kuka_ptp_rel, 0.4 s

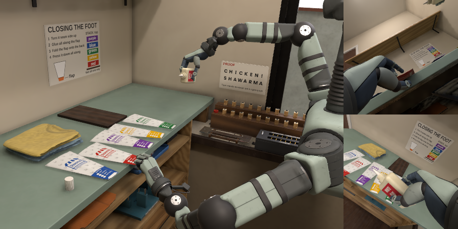R joints 158 19 23 85 13 -37 3, 582 -142 1034, -1 41 -91, 100 -1 -1, 23, tips 12 18 105, 18 54 106, 3 53 106, -11 52 103. L joints 71 51 60 95 -70 11 -103, 600 187 802, 85 -45 -26, -30 -1 -95, 15, tips 13 -20 105, 12 -59 105, 6 -36 63, -8 -34 56. Torso joints 531. Base. Camera 122 1003 1331, 39 -85 -35, -90 -43 4

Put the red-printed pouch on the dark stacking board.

R: GRIP(8.1)
L: PTP_REL {A1 0.21, A2 -0.38, A3 0.12, A4 -0.87, A5 0.40, A6 0.10, A7 0.69}
L: GRIP(14.3)
L: SET_thumb({thumb_x -0.1, thumb_y -2.1, thumb_z 0.0})
L: SET_index({index_x 0.1, index_y 1.5, index_z 0.0})
